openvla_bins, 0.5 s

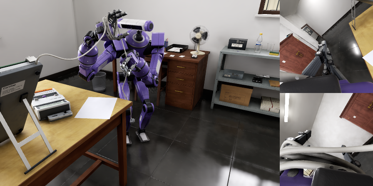R -83 -375 1084, 85 -20 -49, 21 98 -2, 107. L -83 -131 1151, -12 49 -86, -82 44 36, 0. Camera 1376, 1 -92 -40

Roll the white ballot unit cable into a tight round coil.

141 125 152 128 87 108 216 113 151 120 163 193 132 0
